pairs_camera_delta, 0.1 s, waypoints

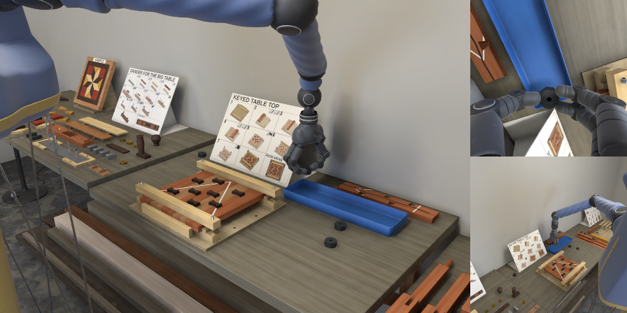R 247 50 1531, 3 93 38, -92 17 -34, 24, tips 0 -24 158, 15 20 160, -15 23 160. Base. Camera 724, -2 -93 -37

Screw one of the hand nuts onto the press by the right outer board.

position x=-26 y=+1 z=-18 rotation rx=-0.6 ry=-27.6 rz=-10.9 grip=-14 thumb thumb_x=+0 thumb_y=+15 thumb_z=-7 index index_x=+0 index_y=-14 index_z=-7 middle middle_x=+0 middle_y=-15 middle_z=-7 | base forward=+0 left=+0 turn_left=+0.0
